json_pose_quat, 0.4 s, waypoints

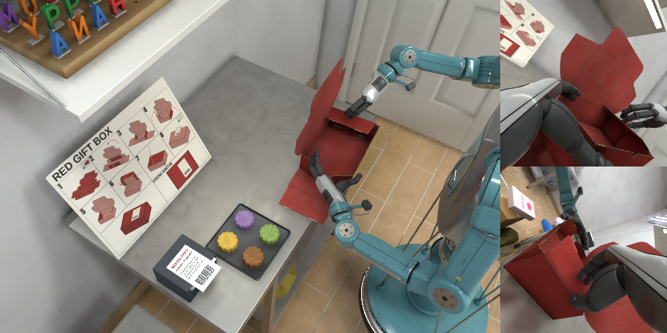R 486 -100 95, 45 28 -85, -6 96 28, 29, tips 15 25 124, 21 69 126, 4 69 125. L 434 95 69, 14 -99 -8, -97 -12 -20, 96, tips 15 22 118, 22 -116 118, 4 -116 119. Base. Camera 205 906 1116, 33 -50 -80, -83 -55 0
{"right": {"position": [0.486, -0.100, 0.095], "rotation": [0.234, 0.006, 0.961, 0.145], "gripper": 0.029, "thumb": [0.015, 0.025, 0.124], "index": [0.021, 0.069, 0.126], "middle": [0.004, 0.069, 0.125]}, "left": {"position": [0.434, 0.095, 0.069], "rotation": [0.393, 0.504, -0.533, 0.555], "gripper": 0.096, "thumb": [0.015, 0.022, 0.118], "index": [0.022, -0.116, 0.118], "middle": [0.004, -0.116, 0.119]}, "base": [0.000, 0.000, 0.000]}

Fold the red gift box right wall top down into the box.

{"right": {"position": [0.494, -0.097, 0.067], "rotation": [0.315, 0.010, 0.940, 0.131], "gripper": 0.030, "thumb": [0.015, 0.026, 0.124], "index": [0.021, 0.071, 0.126], "middle": [0.004, 0.068, 0.125]}, "left": {"position": [0.433, 0.095, 0.059], "rotation": [0.416, 0.517, -0.513, 0.545], "index": [0.021, -0.116, 0.118], "middle": [-0.001, -0.115, 0.119]}}
